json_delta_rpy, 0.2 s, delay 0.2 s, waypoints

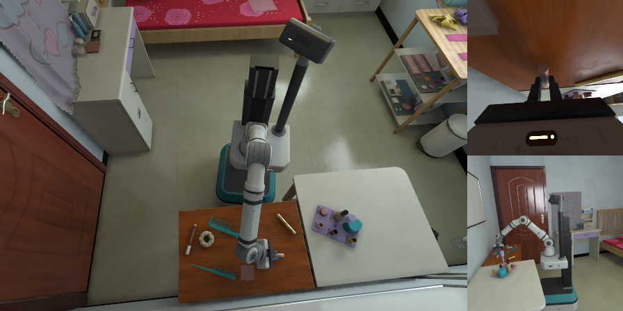R 642 126 36, -6 63 -77, -99 -10 -1, 15. Base. Camera 739 -78 1194, -44 -2 -90, -9 100 2

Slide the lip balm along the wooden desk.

{"arm": {"position": {"x": -5.4, "y": 1.0, "z": -19.5}, "rotation": {"roll": 0.0, "pitch": 0.0, "yaw": 0.5}, "grip": 0.26}}
